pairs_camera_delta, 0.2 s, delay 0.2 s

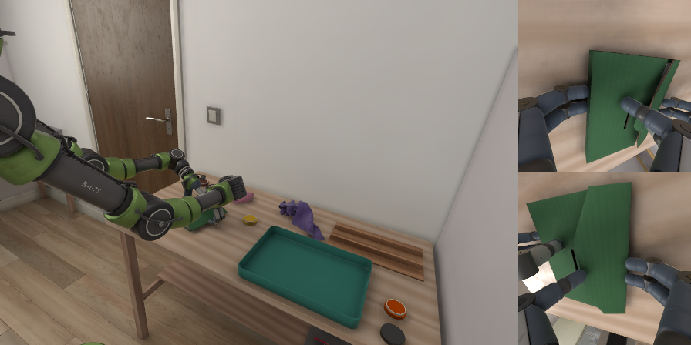R -214 177 1111, -35 74 57, 70 61 -36, 49, tips 0 -32 130, 12 34 131, -12 34 131. L -265 152 1193, 23 96 18, 75 -6 -66, 40, tips 0 30 130, 12 -27 131, -12 -28 131. Base. Camera 1412, 6 -91 -41

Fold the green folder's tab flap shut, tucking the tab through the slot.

R: position x=+11 y=+10 z=-7 rotation rx=+0.6 ry=+0.4 rz=+1.2 grip=-15 thumb thumb_x=+0 thumb_y=+11 thumb_z=-4 index index_x=+0 index_y=-12 index_z=-3 middle middle_x=+0 middle_y=-12 middle_z=-4 | L: position x=+1 y=+6 z=+0 rotation rx=+0.0 ry=-0.4 rz=+0.3 grip=-3 thumb thumb_x=+0 thumb_y=+0 thumb_z=+1 index index_x=+0 index_y=+2 index_z=-1 middle middle_x=+0 middle_y=+4 middle_z=-1 | base forward=+0 left=+0 turn_left=+0.0
